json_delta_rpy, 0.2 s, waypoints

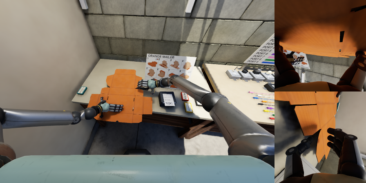R 677 -28 867, 19 88 -43, -9 46 89, 40, tips 0 -30 145, 23 28 146, 0 28 147, -23 28 146. L 543 213 816, 71 -39 -58, 49 87 2, 126, tips 0 103 125, 23 -103 128, 0 -103 128, -23 -103 128. Base. Head 0 52. Camera 128 0 1494, 62 0 -79, 0 -100 0

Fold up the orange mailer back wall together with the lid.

{"right": {"position": {"x": 6.0, "y": 30.5, "z": -6.5}, "rotation": {"roll": 0.3, "pitch": -3.7, "yaw": 3.5}, "thumb": {"thumb_x": 0.0, "thumb_y": -0.4, "thumb_z": 0.1}, "index": {"index_x": 0.0, "index_y": 0.9, "index_z": 0.3}, "middle": {"middle_x": 0.0, "middle_y": 0.2, "middle_z": -0.4}, "ring": {"ring_x": 0.0, "ring_y": 0.3, "ring_z": 0.0}}, "left": {"position": {"x": 1.1, "y": 1.5, "z": -6.3}, "rotation": {"roll": 1.3, "pitch": -0.9, "yaw": 0.4}, "thumb": {"thumb_x": 0.0, "thumb_y": -1.9, "thumb_z": 1.8}, "index": {"index_x": 0.0, "index_y": 3.9, "index_z": 2.1}, "middle": {"middle_x": 0.0, "middle_y": 0.4, "middle_z": -0.4}, "ring": {"ring_x": 0.0, "ring_y": 0.4, "ring_z": -0.4}}}
